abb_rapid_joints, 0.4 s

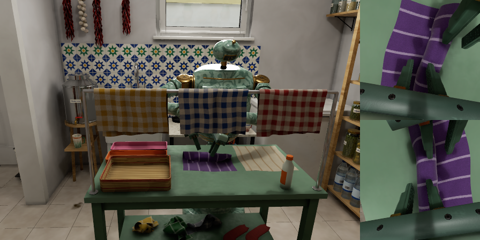R joints 73 56 -71 114 115 -90 -9, 443 -187 76, -1 36 -93, 100 0 -1, 25. L joints 72 -2 -67 74 96 -100 8, 492 -123 61, -1 -37 -93, -100 0 1, 26. Torso joints 301. Base. Camera 1637 -348 596, -95 5 -30, 5 100 2
T_ROB_R: MoveAbsJ [73.1,55.6,-71.5,113.9,115.1,-90.3,-8.7], vmax, fine, tool0;
T_ROB_R: g_MoveTo 24.7;
T_ROB_L: MoveAbsJ [71.6,-1.8,-67.2,73.8,96.3,-99.7,7.5], vmax, fine, tool0;
T_ROB_L: g_MoveTo 26.0;
Set_torso [300.6];
Set_base [0.0,0.0,0.0];

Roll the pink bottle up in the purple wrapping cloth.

T_ROB_R: MoveAbsJ [72.5,55.8,-71.5,114.2,114.4,-89.8,-8.9], vmax, fine, tool0;
T_ROB_L: MoveAbsJ [71.5,-1.8,-67.4,73.8,95.7,-99.5,7.4], vmax, fine, tool0;
Set_base [-0.1,0.0,0.0];
